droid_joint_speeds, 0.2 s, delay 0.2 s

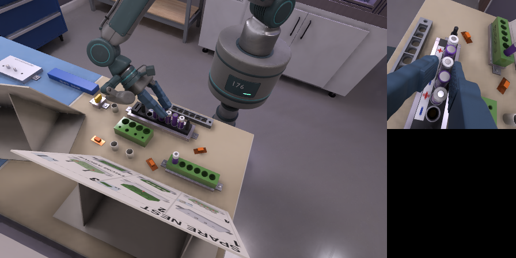R joints 44 56 83 38 79 31, 509 -255 75, 9 76 -64, 99 -10 1, 21. Torso joints 259. Base. Camera 950 -111 605, -61 -5 -79, -26 95 14

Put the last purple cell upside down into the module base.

[0.00, -0.07, 0.02, -0.01, 0.04, 0.03, 0.65, 0.000, 0.000, 0.000, 0.00]
